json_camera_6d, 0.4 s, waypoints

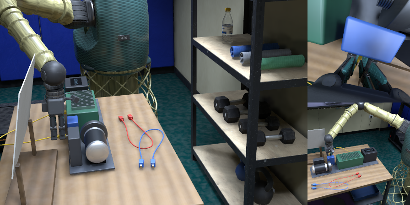R -351 115 1619, -1 94 35, 19 34 -92, 12. Base. Camera 1530, -3 -94 -35
{"arm": {"position": [-0.351, 0.115, 1.619], "rotation": [0.981, -0.062, 0.182, 0.192, 0.341, -0.920], "gripper": 0.012}, "base": [0.000, 0.000, 0.000]}

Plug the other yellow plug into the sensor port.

{"arm": {"position": [-0.341, 0.116, 1.621], "rotation": [0.981, -0.101, 0.168, 0.193, 0.342, -0.920], "gripper": 0.006}, "base": [0.000, 0.000, -0.001]}
